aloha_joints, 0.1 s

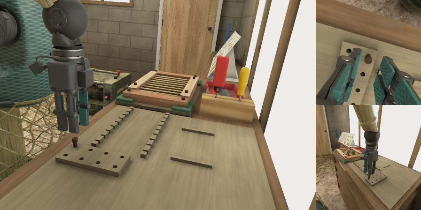R joints 168 27 -25 129 -35 -33 12, 481 -491 95, 0 0 -100, 21 98 0, 30. Torso joints 523. Base. Camera 693 -976 344, -3 93 -36, 100 6 7
[2.941, 0.472, -0.430, 2.256, -0.619, -0.580, 0.204, 0.27, 0.523, 0.000, 0.000, 0.000]

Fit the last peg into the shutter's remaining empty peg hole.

[2.890, 0.470, -0.430, 2.262, -0.632, -0.527, 0.216, 0.21, 0.523, 0.000, 0.000, 0.000]
